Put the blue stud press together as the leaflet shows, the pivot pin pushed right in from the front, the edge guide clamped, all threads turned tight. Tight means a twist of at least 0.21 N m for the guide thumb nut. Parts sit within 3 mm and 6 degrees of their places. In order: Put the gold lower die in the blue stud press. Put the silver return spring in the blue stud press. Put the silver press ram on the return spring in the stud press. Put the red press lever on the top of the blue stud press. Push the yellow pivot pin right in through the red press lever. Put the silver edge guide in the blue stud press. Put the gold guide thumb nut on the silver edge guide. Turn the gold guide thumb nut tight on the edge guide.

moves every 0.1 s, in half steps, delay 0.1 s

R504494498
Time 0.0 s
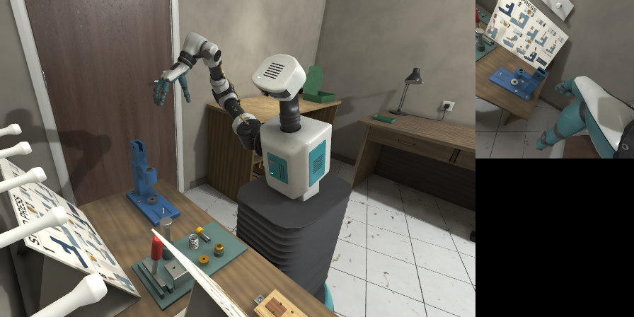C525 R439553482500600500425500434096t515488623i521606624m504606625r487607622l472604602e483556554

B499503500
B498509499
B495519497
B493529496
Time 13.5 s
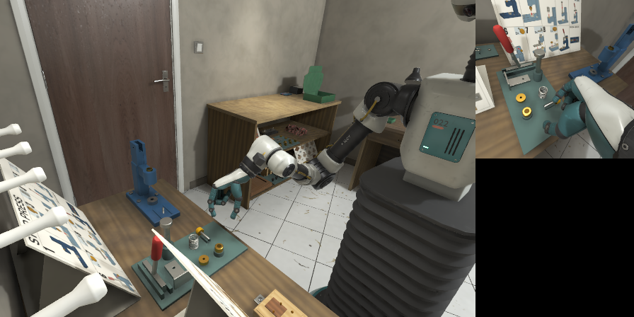C525 R491612394496591459401500510023t515520624i516572625m506544574r490540566l478539559e578605452

R499512474490500502500t501510498i501490498m500500499r500500499l500500499
R499512474490500502500t500499500i500502500m500500501r500500501l500500501
R501512474490500502500i499504501l500500501
R501512476490500500500r500500501l500500501
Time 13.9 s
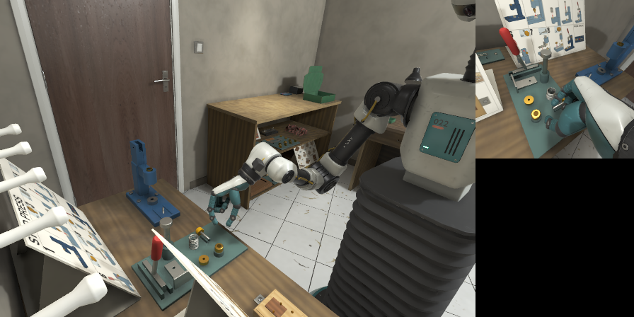C525 R491615389495588453401500510010t516529623i516563624m506543573r490540565l479539559e580606448

R501510476490500500500
R500508480492500500500
R502508480494500502500
R502506484494500502500
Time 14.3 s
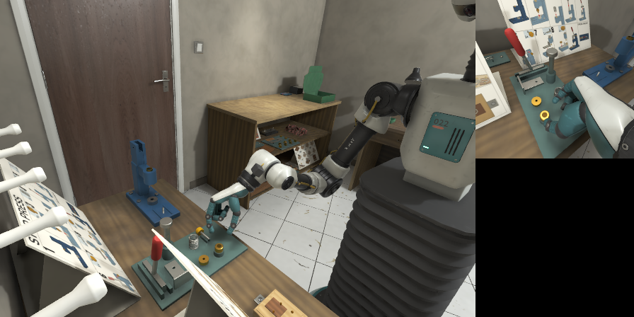C525 R490618384495585447401501510021t515522624i515572626m507543575r490540566l479539560e582608445

R502504486494500500500
R502504488494500500500
R502502488
hold
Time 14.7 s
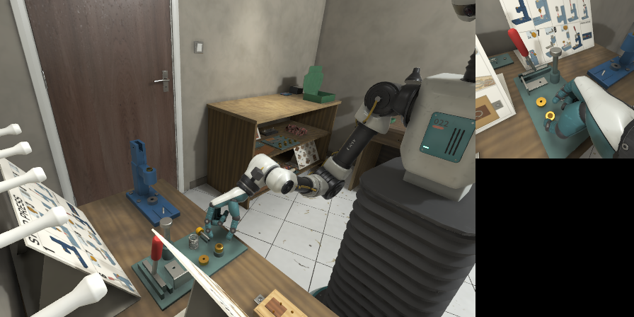C525 R490619381495583444401501510021t515522624i515572626m507543575r490540566l479539560e583608443

hold
hold
R502514502498502502500
R502530502t500504501i500494500
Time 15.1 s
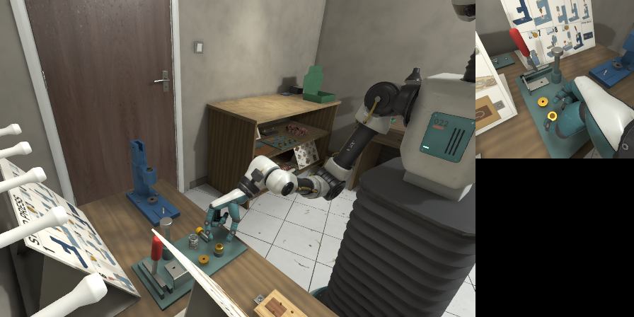C525 R490620380495582443401500510021t515522624i515572626m507543575r490540566l479539560e584609442

R502540502498500500500
R502530500t500504500i500494500
R502518502t500506500i500494500
R504504500i500494500
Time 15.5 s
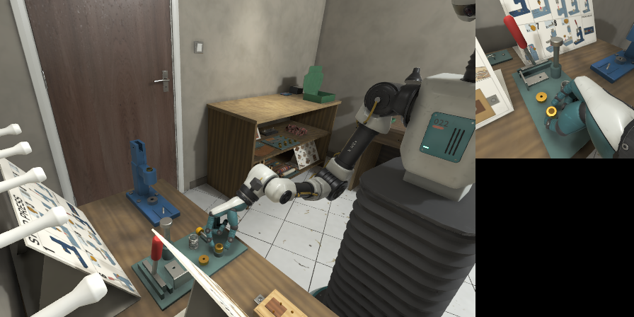C525 R490627381494582442401500510014t515526625i515566626m507543575r490540566l479539560e586609443

Rt500505500i501494500
Rt500502499i501496499
R502498500t500507498i501491497m500500498r500500498l500500498
Rt501512496i502487495m500500497r500500497l501500497
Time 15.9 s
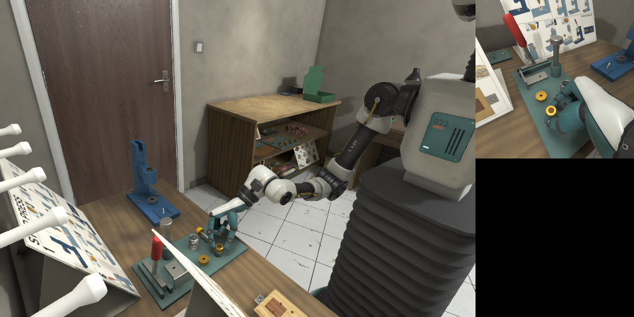C525 R490627381494582442401500510011t515528625i516563626m507543575r490540566l479539560e587609443

Rt501513496
Rt501514496i502487496m500500497r500500497l501501497
Rm500500497r500500497
Rm500500497l501500498
Rm500500497r500500497l500500498
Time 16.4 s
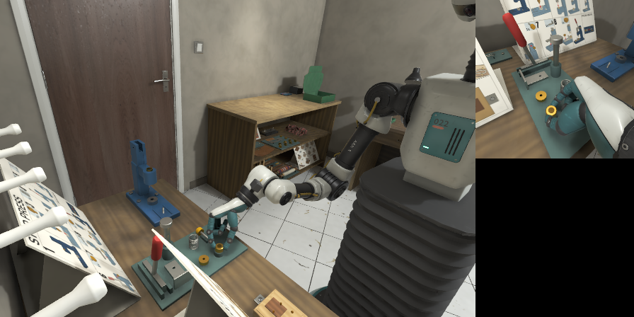C525 R490628381494582443401500510009t516529624i516562625m507544570r490540562l479540556e587609443

R502480500
R502454500m500500497r500501497l500500498
R488440512500508500500
R465448537498518500500m500500497r500501498l500501498
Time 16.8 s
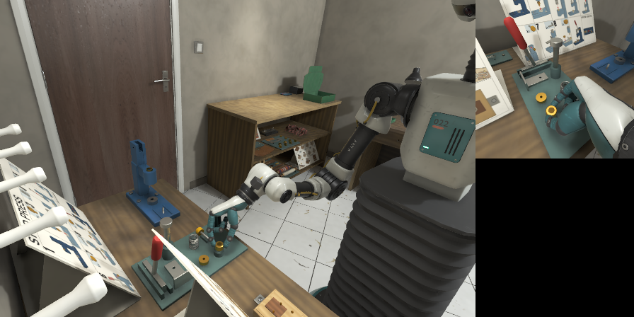C525 R490624381494582442401500511009t515529624i515563625m507544567r490540559l479540554e586609443

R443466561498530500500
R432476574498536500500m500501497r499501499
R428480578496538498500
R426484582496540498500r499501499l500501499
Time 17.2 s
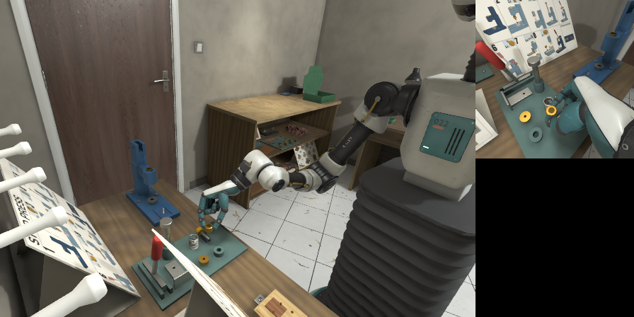C525 R480617391484581443404501528009t515529624i515563625m507544564r490541557l478541552e578605450

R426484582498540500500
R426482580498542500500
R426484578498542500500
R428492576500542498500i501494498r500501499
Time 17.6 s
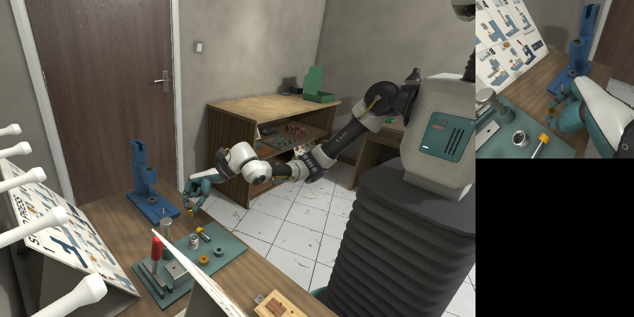C525 R464614408470580448415503553000t516536622i517555623m507545563r490542556l478542551e569599456

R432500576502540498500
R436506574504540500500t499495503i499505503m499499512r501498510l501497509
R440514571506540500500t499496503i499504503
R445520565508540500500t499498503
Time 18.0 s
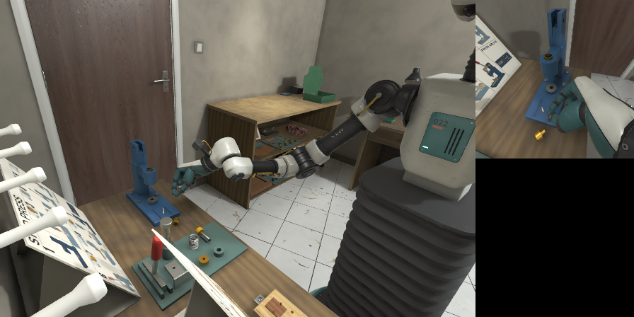C525 R449614424458580458433504574000t516539622i517553623m507544565r490542557l478541552e561595454

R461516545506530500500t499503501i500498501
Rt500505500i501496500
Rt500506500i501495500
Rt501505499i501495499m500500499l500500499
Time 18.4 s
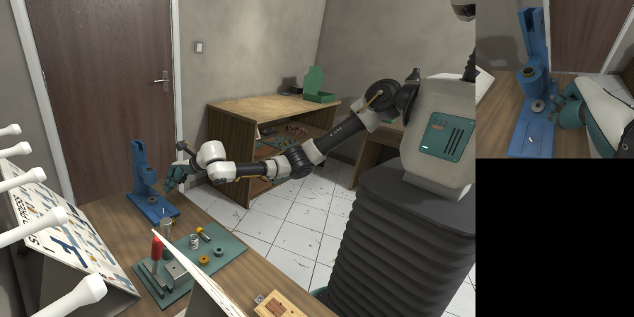C525 R441618434451582470449502586000t515539625i516554626m506544575r491540566l479539560e555592447

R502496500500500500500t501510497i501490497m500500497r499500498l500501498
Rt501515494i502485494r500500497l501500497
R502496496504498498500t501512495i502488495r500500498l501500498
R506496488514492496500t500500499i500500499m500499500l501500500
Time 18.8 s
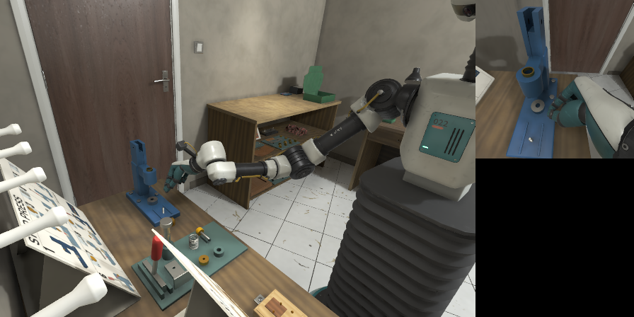C525 R441618434451582470449501586000t515542624i517552626m506544572r490540564l479539558e555592447

R509496478522486491500t500485500i499516500m500500502r500500502l500500502
R511498472528480487500t500479500i498521500
R509498470530478487500m500500502
R511500470532480487500m500500501r500500501
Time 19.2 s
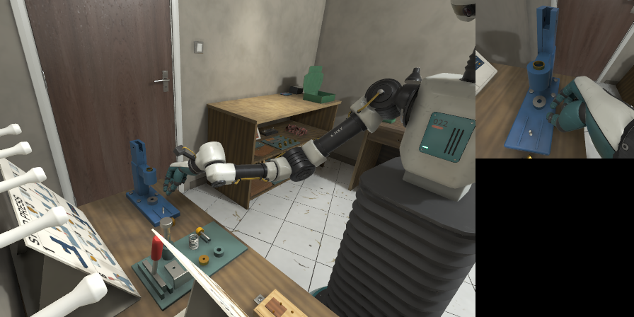C525 R442618431458588477442494581007t515531624i516563625m506544573r490540565l479539559e554592443

R511498470532480487500i500504500
R511500470532480487500
R509500472532478485500
R509502472532478485500
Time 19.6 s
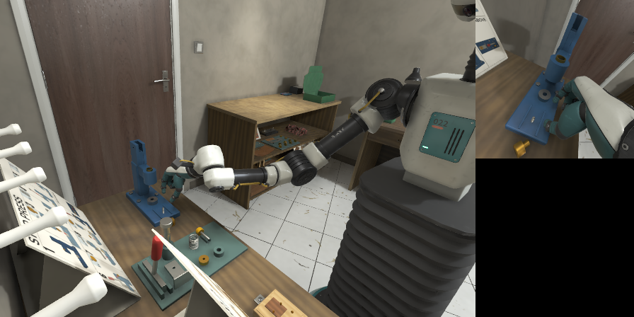C525 R444619426469595491430484569023t515521624i515573625m506544574r490540566l479539559e553591435

R509498472530478487500t500501500
R511502472530478487500
R509500472530478487500
R509502474532478485500
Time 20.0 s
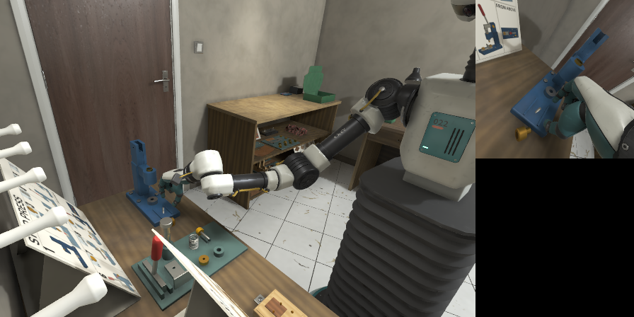C525 R446620421479597508418478554023t515521624i515574626m506544574r490540566l479539559e553590428

R507502476530478485500
R507504476530476485500
R507502478528476485500
R509502478530476485500
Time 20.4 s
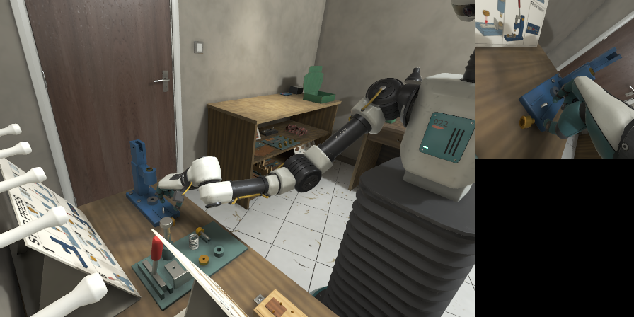C525 R447622416487596525409478535022t515521624i515574625m506544574r490540566l479539559e552588421

R510504480530478485500
R507504478528476485500
R507504478528476485500
R507504478528476485500
